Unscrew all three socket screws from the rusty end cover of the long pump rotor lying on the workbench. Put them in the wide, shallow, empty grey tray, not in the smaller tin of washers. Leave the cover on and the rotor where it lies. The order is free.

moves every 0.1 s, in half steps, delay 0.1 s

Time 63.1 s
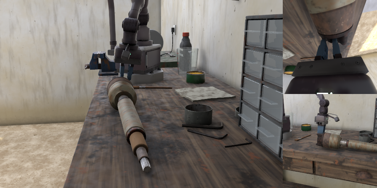C515 R483554501494600507401495485017e503452548

R502502500e490502497
hold
hold
R498502502498500520483
R498502502496498545500
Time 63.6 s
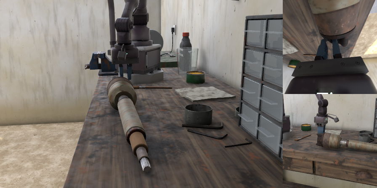C515 R483554501496600508401498485013e502452547

R498504502493494571500e614524511
R498502502488492591500e636548517
R498504502487492600500e659592523
R498502502486492604500e655634530
R500500500489494575500e597608523
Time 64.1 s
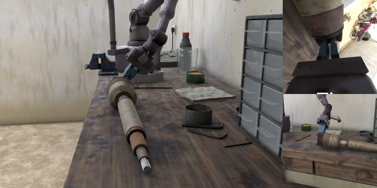C515 R483554501428569495433428484009e534463552

R500500500497498530500
R496500500501500506500
hold
R500500500502500500510
R500500500503502490508
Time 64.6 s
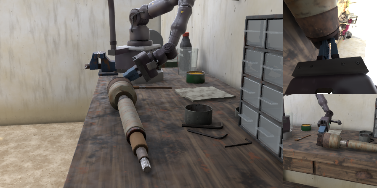C515 R483554501414550491452414485015e547477555

R502500500504504476500
R502502502509506447500
R502500502512508418500
R500498500513508404500e337398477
R500498500513508404500e346438484
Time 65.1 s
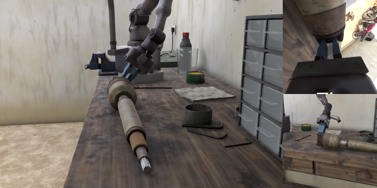C515 R483554502447585500417447483017e529460550

R500498498511506421500e382472489
R502500496507504443500e427496491
R502502498503502470500e465504493
R500502500501500490500
hold
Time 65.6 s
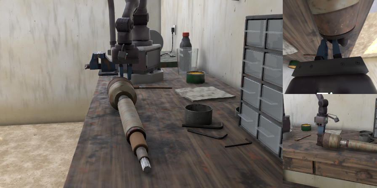C515 R483554501498600508401499485017e502452547

hold
R500502502498498520483
R498502502496496543500
R498502502492494569500e614524511
R496502502488494591500e638550517
